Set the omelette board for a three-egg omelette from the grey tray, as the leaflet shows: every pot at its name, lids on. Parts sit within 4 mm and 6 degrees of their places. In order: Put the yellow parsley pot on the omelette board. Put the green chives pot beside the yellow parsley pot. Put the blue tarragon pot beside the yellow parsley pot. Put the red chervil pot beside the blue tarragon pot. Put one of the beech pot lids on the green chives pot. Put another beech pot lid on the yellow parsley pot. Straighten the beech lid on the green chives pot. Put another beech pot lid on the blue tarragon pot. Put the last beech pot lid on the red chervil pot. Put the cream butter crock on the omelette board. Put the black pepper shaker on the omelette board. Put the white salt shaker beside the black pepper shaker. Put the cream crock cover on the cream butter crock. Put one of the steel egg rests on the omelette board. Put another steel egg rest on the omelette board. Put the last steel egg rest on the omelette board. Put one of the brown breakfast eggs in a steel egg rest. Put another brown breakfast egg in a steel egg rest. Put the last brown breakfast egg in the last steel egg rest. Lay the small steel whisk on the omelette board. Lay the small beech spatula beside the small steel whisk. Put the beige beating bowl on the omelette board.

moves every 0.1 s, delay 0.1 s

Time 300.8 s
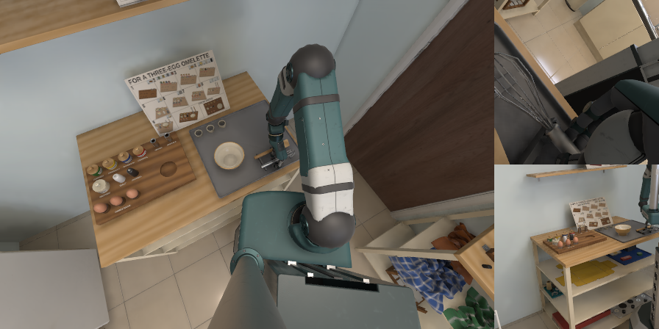C567 R536709342477597492546504411014t515531624i521560626m504560626e537574337

Rt501510497i500493497m500496498
Rt502517494i499489495m500493497
Rt502518493i499488495
Rt502518494i499487496m500493498
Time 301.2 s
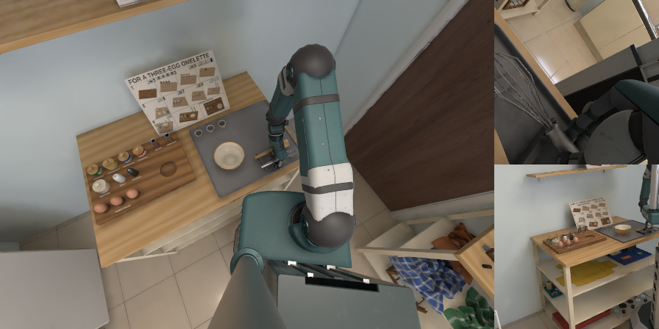C567 R536709342477597493546504411011t515533624i521559625m504559625e537574337

Ri499487495
hold
hold
R500492500
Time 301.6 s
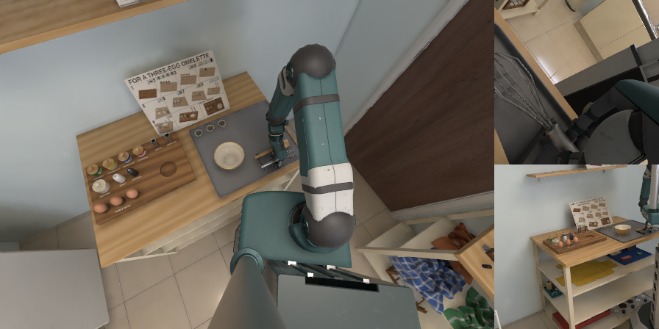C567 R536709342477597492546504411010t515533624i521558625m504559625e537574337

R499484500
R496474500501498501500
R492467501503496502500
R484470502506492503500
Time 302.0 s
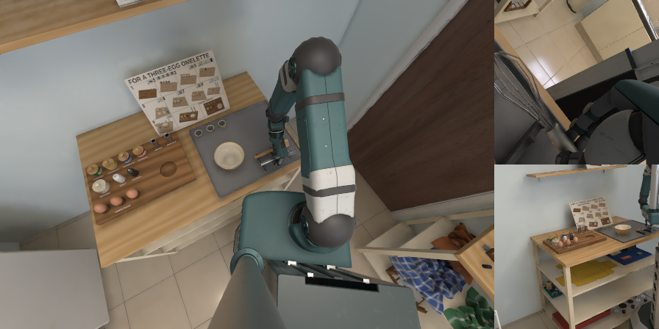C567 R535703342477597493547505412010t515533624i520558625m504558625e537569333

R476477502508488505500
R472482503509485506500
R472485504510485507500
R473485504510485507500
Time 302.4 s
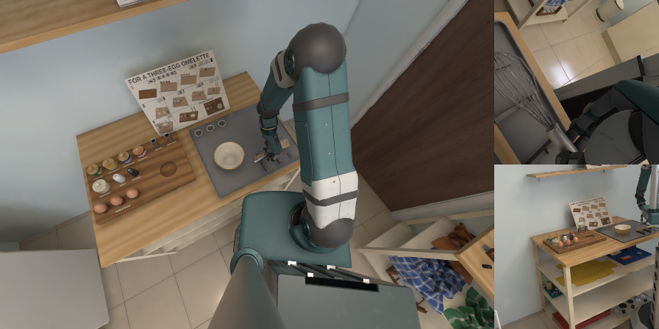C567 R524691344470595500562520424010t516533624i520558625m504558625e532557324

R473485504510485507500
R473485504510486507500
R473486505510486507500t500518493i500488495
R473487505510485507500
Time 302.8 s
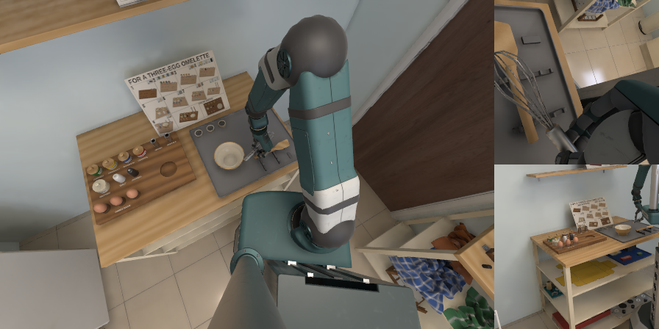C567 R511685346460591507574537443010t516533624i521558625m504558625e527550315

R472489505510485507500
R472491505510486507500
R472492505510486507500
R471493505510486507500
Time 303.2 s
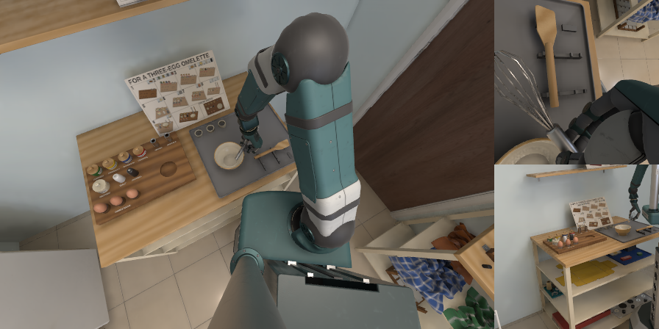C567 R498680348449585510579551467010t515533624i521558625m504558625e524546308

R471494505510486507500
R470495505511486507500
R469495505511486507500
R469496505511486507500
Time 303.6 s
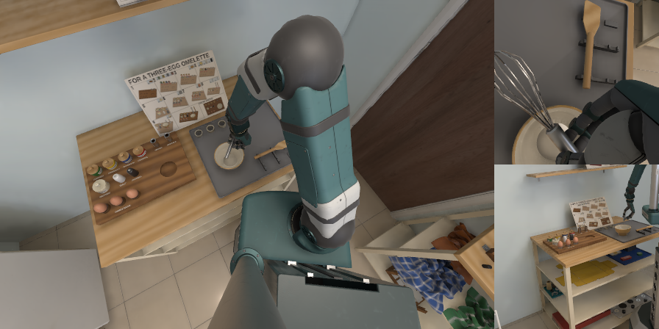C567 R487678350440579510578561489010t515533624i521558625m504558625e521544304

R468497505511486507500
R468498505511486507500
R467498505512486507500
R467499505512487507500
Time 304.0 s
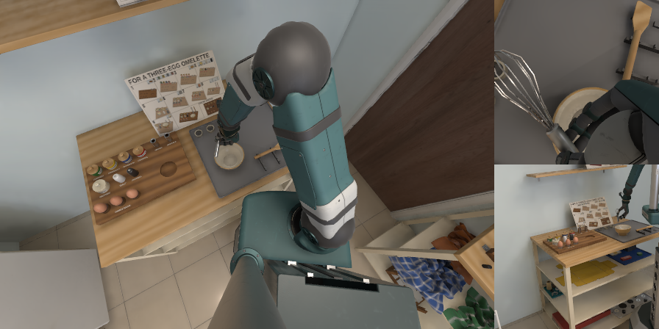C567 R471676352429570508570569519010t515533624i521558625m504558625e517545302

R467500505512487507500
R466500505512487507500
R466501505513488507500
R465501505513488507500
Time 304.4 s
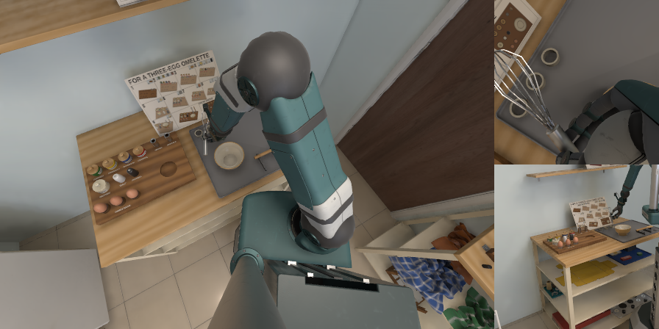C567 R456676354422562506557569544010t515533624i521558625m504558625e512548303

R466502505513488506500
R465502506513488506500
R465502506514489507500
R464502506515489507500
